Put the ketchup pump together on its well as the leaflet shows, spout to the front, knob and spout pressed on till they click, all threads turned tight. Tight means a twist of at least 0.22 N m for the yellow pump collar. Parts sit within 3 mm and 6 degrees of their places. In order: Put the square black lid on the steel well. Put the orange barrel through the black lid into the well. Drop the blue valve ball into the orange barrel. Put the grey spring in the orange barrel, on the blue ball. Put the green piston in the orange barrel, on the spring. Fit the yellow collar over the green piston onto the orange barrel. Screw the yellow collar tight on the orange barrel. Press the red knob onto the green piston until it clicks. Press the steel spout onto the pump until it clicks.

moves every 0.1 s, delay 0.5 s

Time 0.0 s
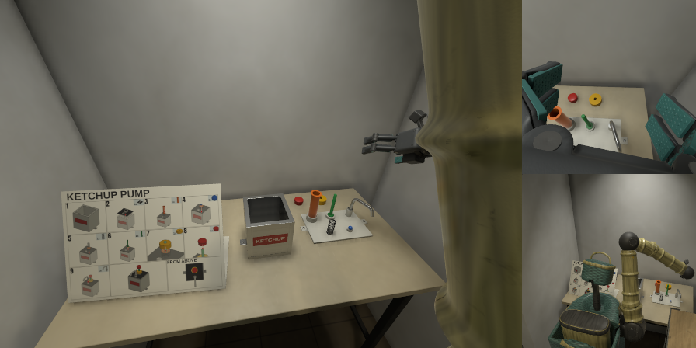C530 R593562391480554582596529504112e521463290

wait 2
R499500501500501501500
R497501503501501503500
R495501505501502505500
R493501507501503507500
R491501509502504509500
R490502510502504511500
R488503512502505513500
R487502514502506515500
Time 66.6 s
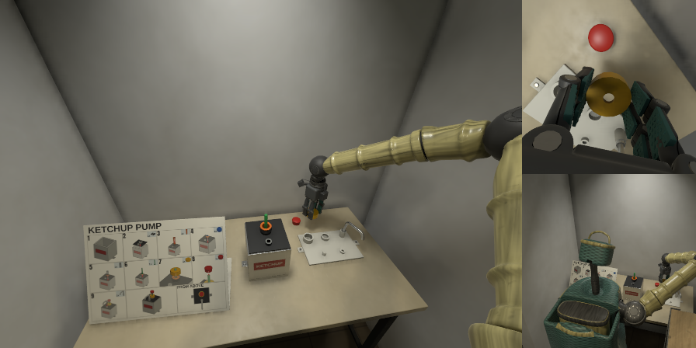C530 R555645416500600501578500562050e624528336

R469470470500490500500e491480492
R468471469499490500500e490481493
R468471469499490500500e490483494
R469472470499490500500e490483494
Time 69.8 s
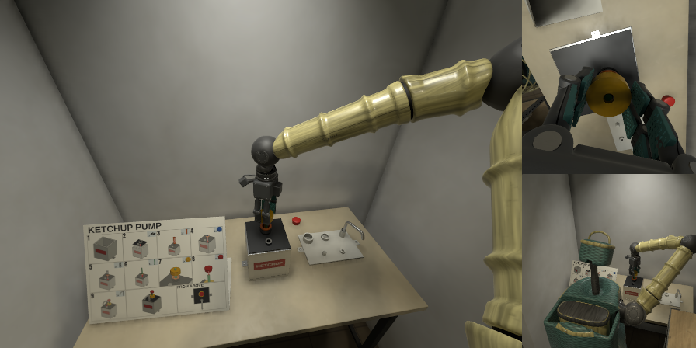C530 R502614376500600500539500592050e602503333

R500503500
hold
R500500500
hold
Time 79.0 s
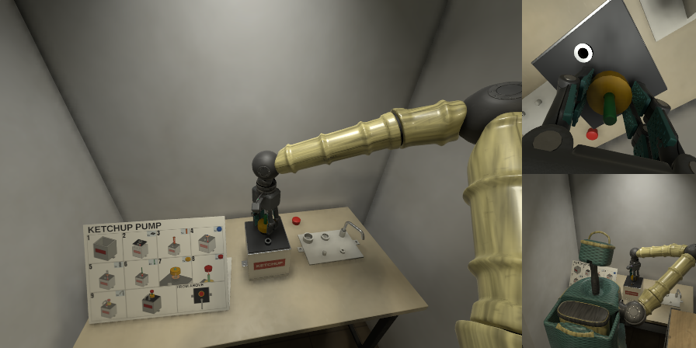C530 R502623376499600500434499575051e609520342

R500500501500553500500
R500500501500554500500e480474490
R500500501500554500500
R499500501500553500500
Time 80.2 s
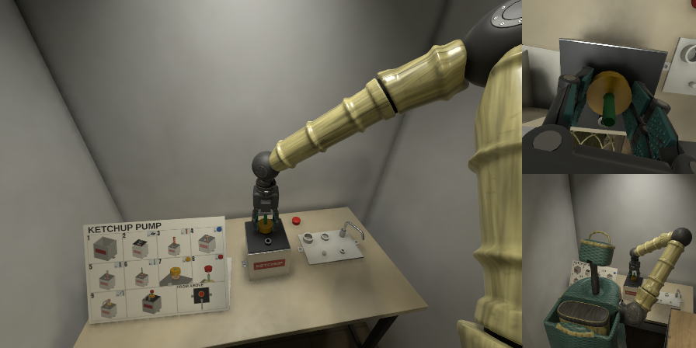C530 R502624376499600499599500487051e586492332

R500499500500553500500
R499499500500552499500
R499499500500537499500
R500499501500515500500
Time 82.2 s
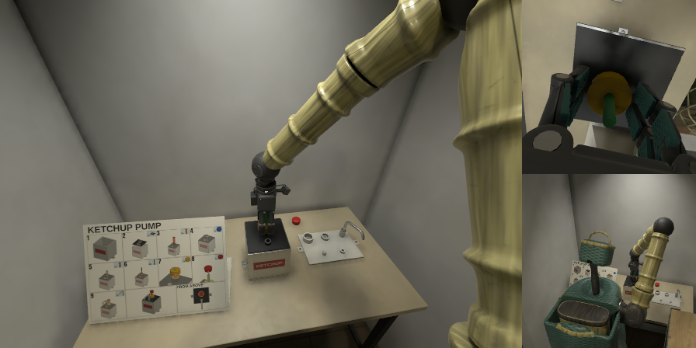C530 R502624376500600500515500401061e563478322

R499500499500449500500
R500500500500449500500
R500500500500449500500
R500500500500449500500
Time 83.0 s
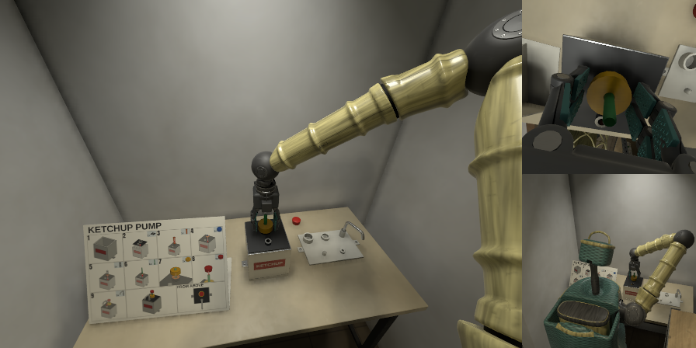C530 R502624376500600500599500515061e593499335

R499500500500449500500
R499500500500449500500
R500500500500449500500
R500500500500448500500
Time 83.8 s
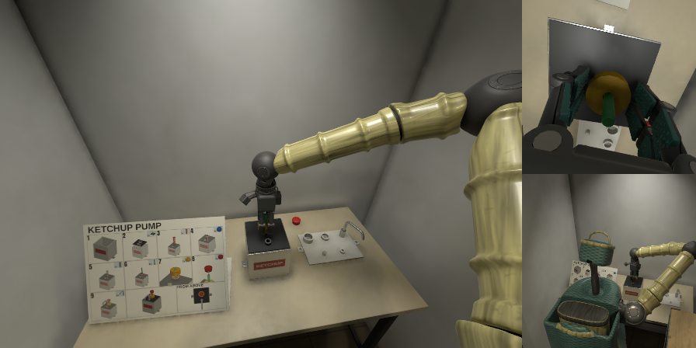C530 R502624376500600500486500599061e607518341

R500501500500448500500
R500500500500448500500
R499500500500449500500
R499500500500449500500
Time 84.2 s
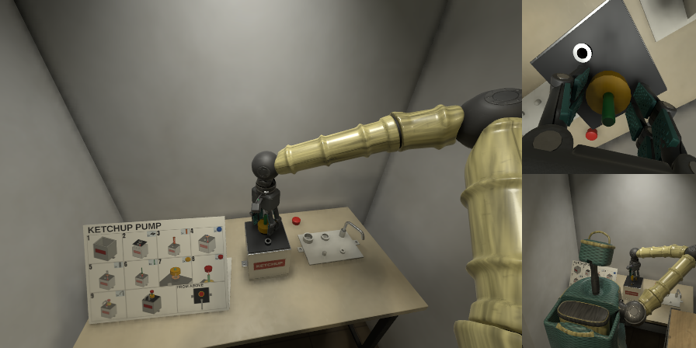C530 R502624376500600500420500560061e610525343

R499500499500449500500
R500500500500464500500
R500499500501485500500
hold
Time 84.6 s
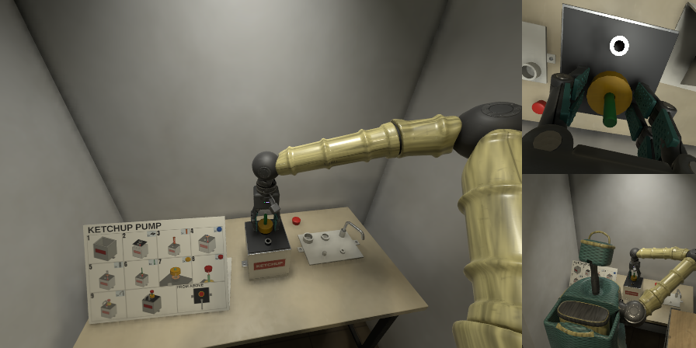C530 R502624376499600500401499485061e613531345

hold
R500501500500501500487
R500501500499504500500
R500500499499522500500
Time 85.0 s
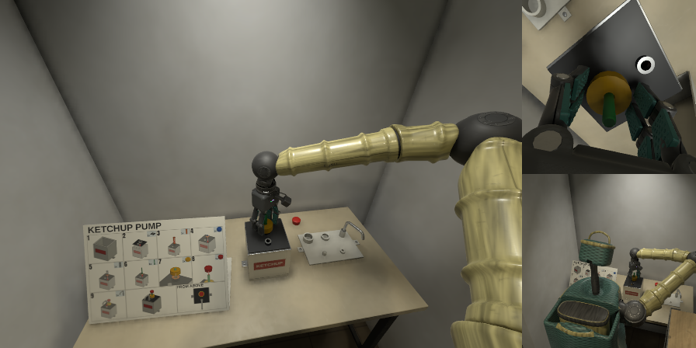C530 R502624376499600499433499426061e614535346

R500500500500541500500
R499500500500550500500
R499500500500551500500
R499500500500551500500
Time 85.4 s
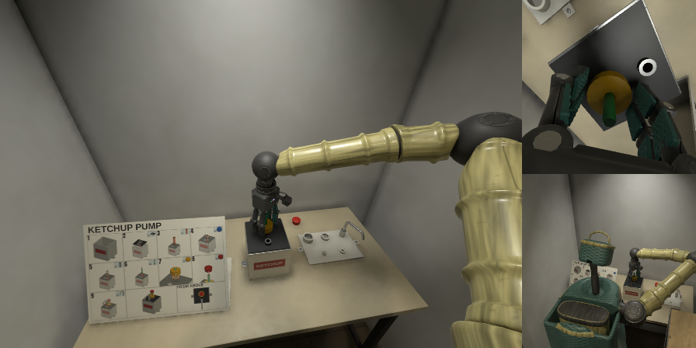C530 R502624376499600500435500424060e615535346

R500500500500552500500
R500500500500552500500
R500500500500552500500
R499499500500551500500
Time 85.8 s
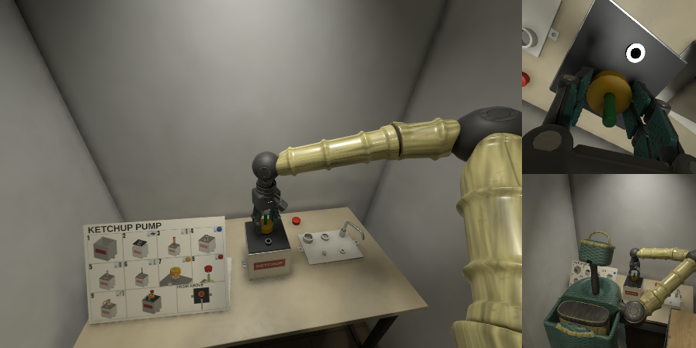C530 R502624376499600500406499466052e613532345

R499499500500551500500
R499499500500552500500
R499499500500552500500
R499499500500551500500
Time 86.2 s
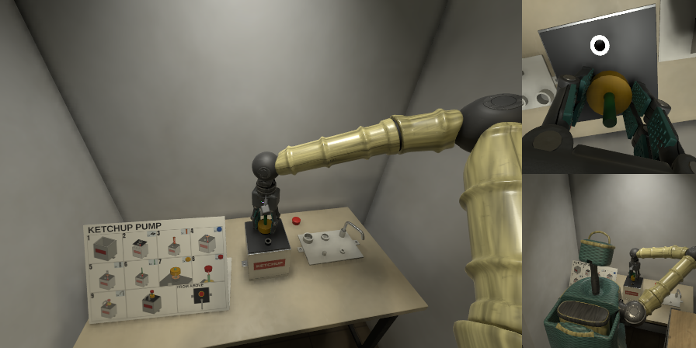C530 R502624376499600500410500543052e611526344

R499499500500551500500
R499499500500552500500
R499499500500552500500
R499500501500551500500
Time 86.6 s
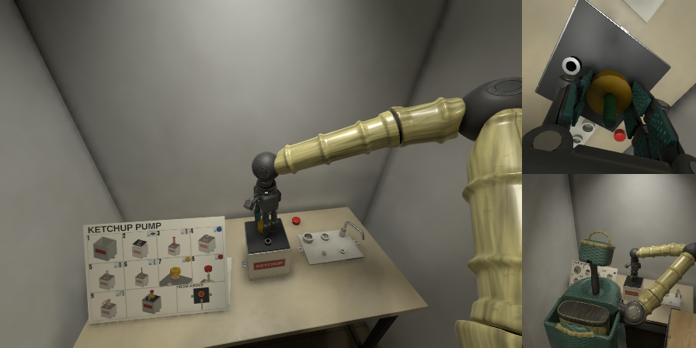C530 R502624376500600500467500594052e607519342

R499500501500551500500
R499499501500552500500
R500499501500552500500
R500500501501551500500
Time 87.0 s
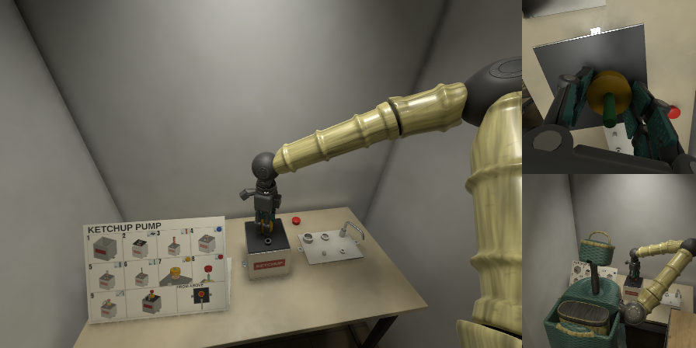C530 R502625376500600500543500590052e602511339

R500500501501551500500
R499499501501552500500
R499499501500552500500
R499499501500552500500
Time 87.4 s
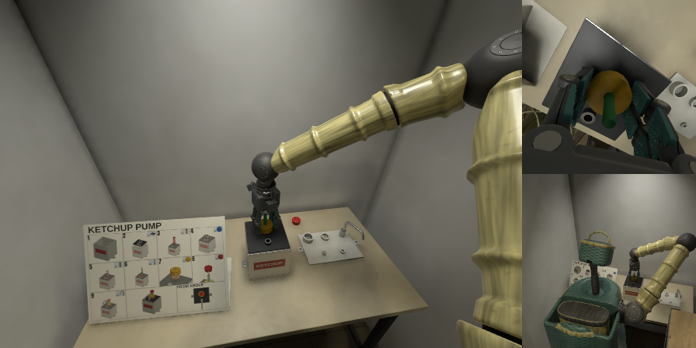C530 R502625376500600499594500534052e595502336

R500499501501551500500
R500499501501551499500
R499499500500552499500
R499499500500552500500
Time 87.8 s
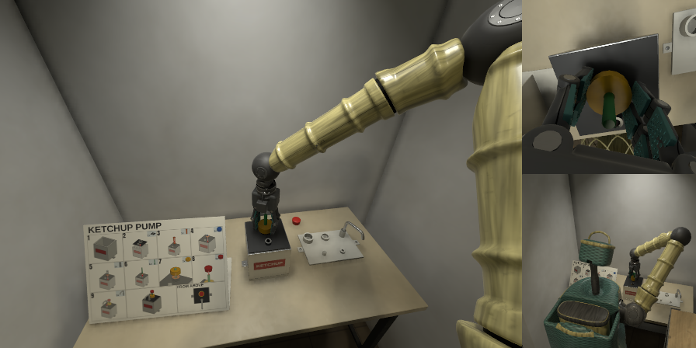C530 R502625376500600499590500457052e585492331

R500499500501548500500
R500499500500529499500
R500499500500510499500
hold
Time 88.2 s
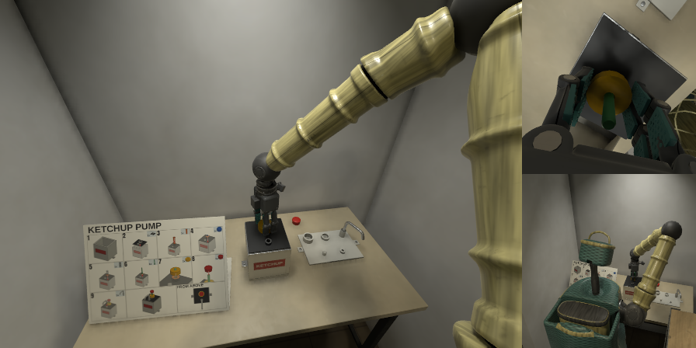C530 R502625376499600499534500406052e571482325

R500499500
R499499500
R499499500500499500510
R499499500500499500509
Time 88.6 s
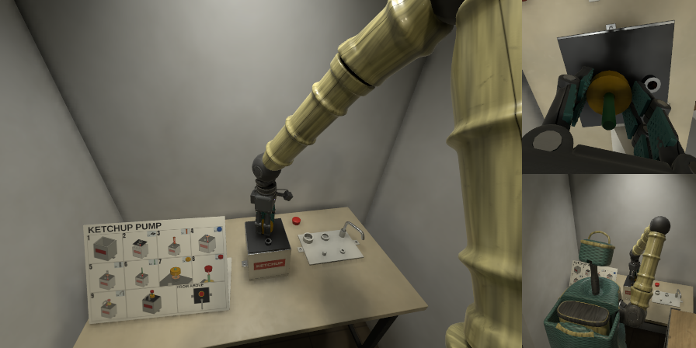C530 R502625376500600500470500405052e557476320

R500499500500490500500
R500500499500470500500e522508509
R501501500500454500500
R501500500500449500500
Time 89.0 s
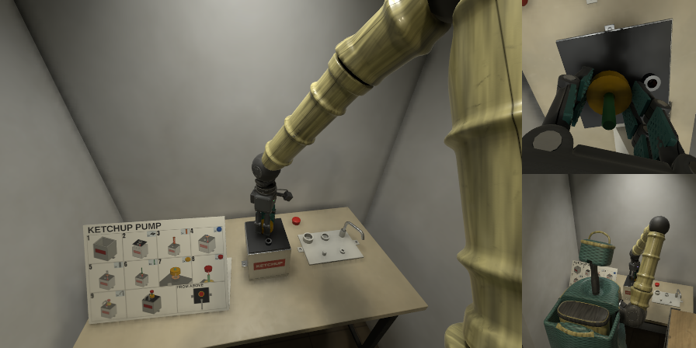C530 R502625376500600500469500405052e556475319

R500500500500449500500
R499500500500449500500
R499500500500449500500e534523514
R500500500500449500500
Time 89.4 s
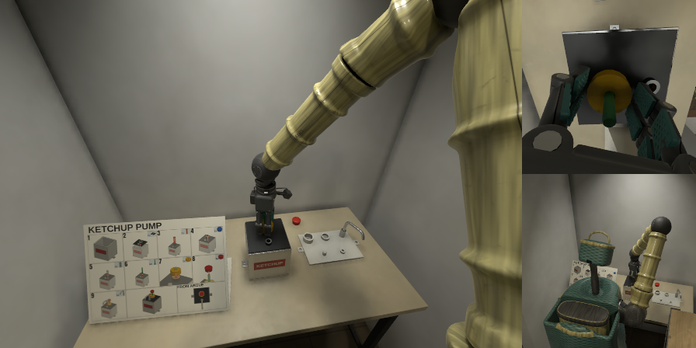C530 R502625376500600500490500401061e561477321

R500500499500449500500
R500500499500449500500
R500500500500449500500
R500500500500448500500
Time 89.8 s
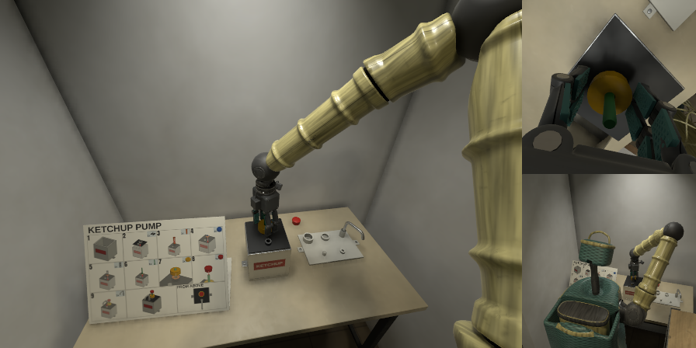C530 R502625376500600500563500422061e577486328

R499501500500449500500
R499501499499449500500
R500500500499449500500
R500500500500449500500
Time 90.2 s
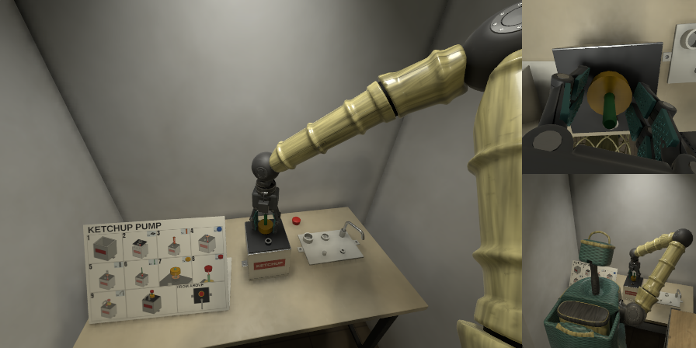C530 R502625376500600500599500489061e590497334

R500500499500449500500
R499500499500448500500
R499500500500448500500
R500500500500449500500
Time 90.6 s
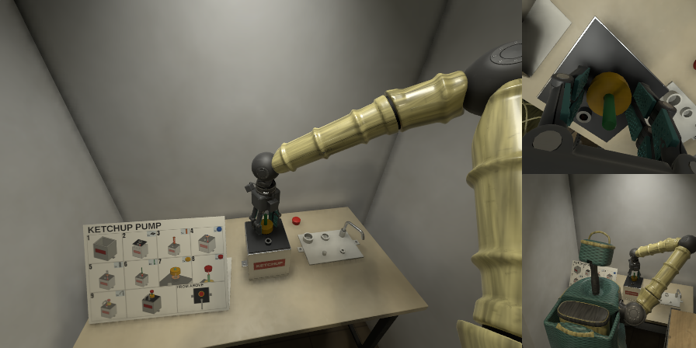C530 R502625376500600500578500563061e600508338

R500500500500449500500
R499500500500448500500
R499500500500448500500
R500500500500449500500
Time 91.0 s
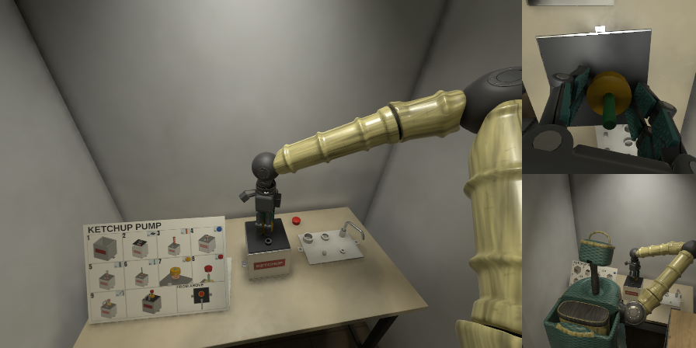C530 R502625376500600500511500599061e606516341

R500500499500449500500
R500500499500449500500
R499500500500449500500
R499500500500448500500
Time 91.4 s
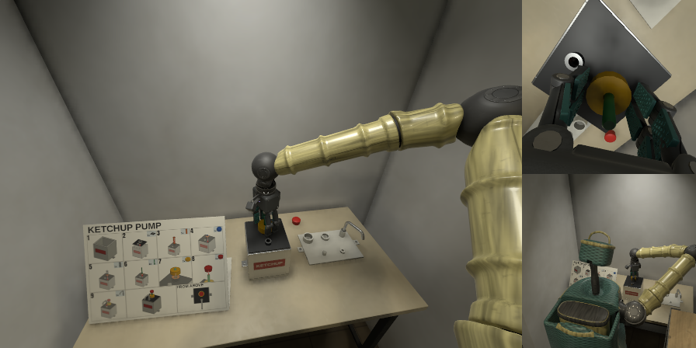C530 R502625376500600500437500578061e609524343

R500500500500458500500
R500500500500479500500
hold
hold
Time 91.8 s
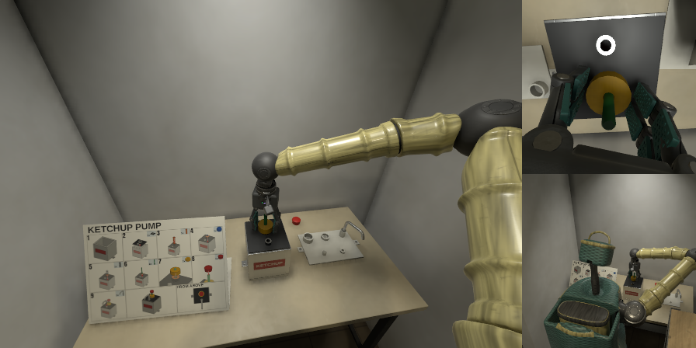C530 R502625376500600500401500511061e612530345

R499500499500500500460
R500500499500504500460
R500500500500522500460
R499500500500542500490
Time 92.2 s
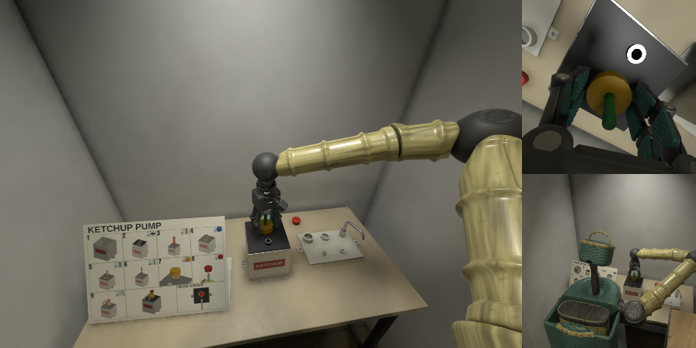C530 R502625376499600500411499455061e614534346

R499500500500550500490
R500500500500552500490
R500500500500552500500
R500500500500552500500
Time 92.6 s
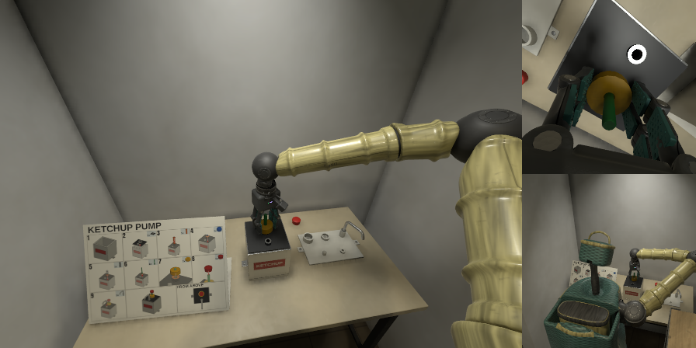C530 R502625376499600500410499457050e614534346

R499500500500552500500
R499500500500552500500
R500500500500552500500
R500500500500552500500
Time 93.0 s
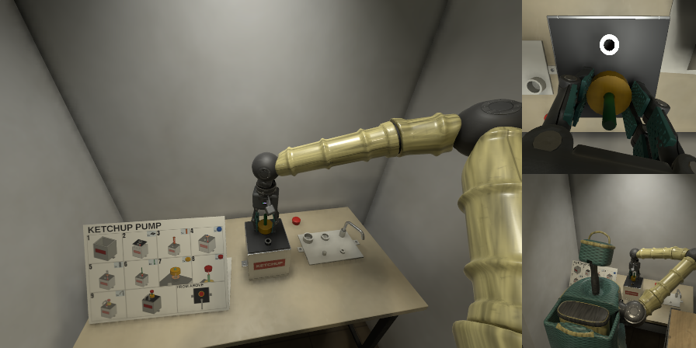C530 R502625376499600500403499525050e612528345

R499500500500552500500
R499500500500552500500
R499500500500552500500
R500500500500551501500
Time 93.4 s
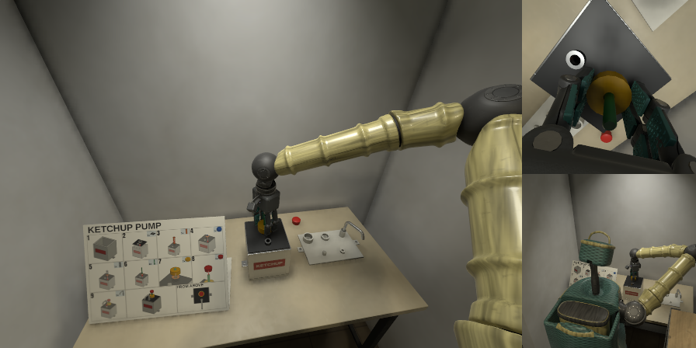C530 R502625376500600500449500586050e608522343

R500500501500551501500
R500500501500552500500
R499500501500552500500
R499500501500550501500
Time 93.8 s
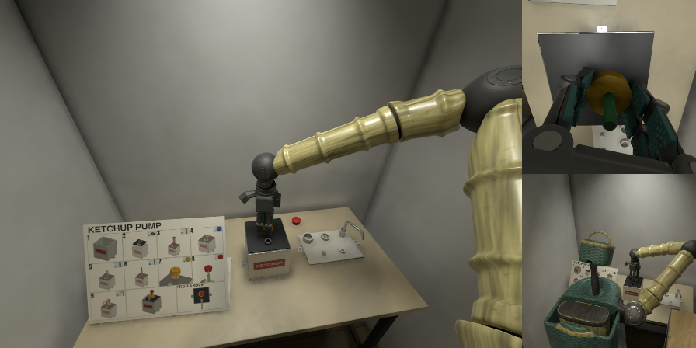C530 R502625376500600500526500597050e604514341

R500500501500542501500
R500500501500531500500
R500500501500520500500
R499499501500512500500
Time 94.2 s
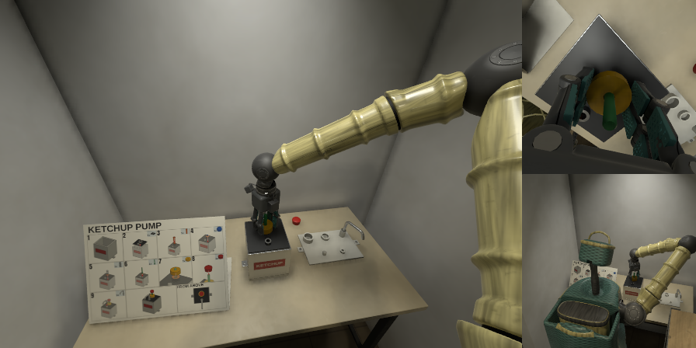C530 R502625376500600500587500550050e598505338

R500499501500508500500
R500500501500507501500
R499500501501507501500
R499500501500507500500
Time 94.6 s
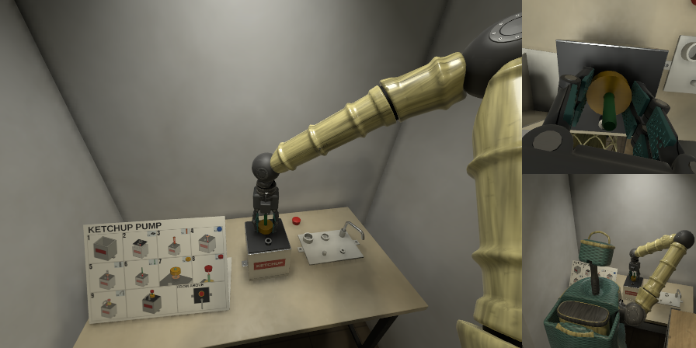C530 R502625376500600500599500489050e591498334

R499500501500507500500
R499499501501507500500
R499499501501508500500
R499499501500508500500
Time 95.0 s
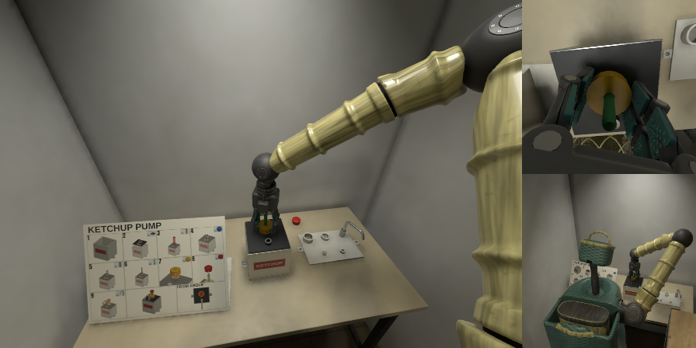C530 R502625376500600499596500474050e589496333

R500499501500507500500
R500500500500498500500
hold
hold
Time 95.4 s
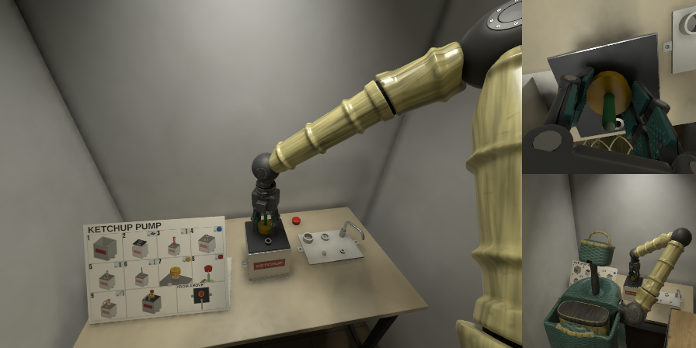C530 R502625376500600500593500463050e587494333

hold
hold
R499500500500502500500
R499500500500505500500
